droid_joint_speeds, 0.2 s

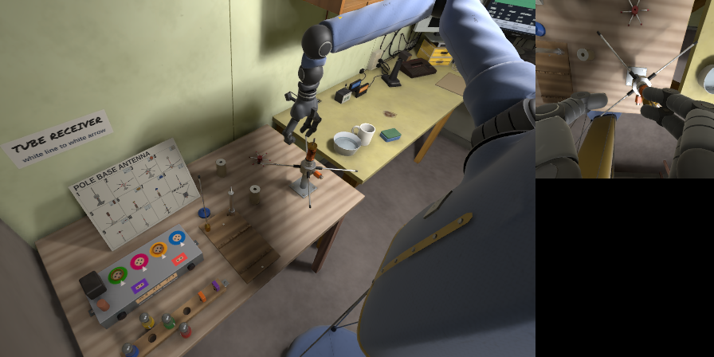R joints 113 60 -120 124 -76 3 -107, 605 -376 1137, 0 -1 -100, -20 -98 1, 51, tips 0 -37 161, 15 36 162, -15 36 162. Torso joints 892. Base. Camera 251 412 1837, 35 -57 -74, -82 -57 6

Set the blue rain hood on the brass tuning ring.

[-0.32, -0.43, 0.03, -0.27, 0.25, -0.14, 0.09, 0.66, 0.000, 0.000, 0.000, 0.000, 0.000, 0.000, 0.000, 0.000, 0.000, 0.001, -0.001, 0.000, 0.00]
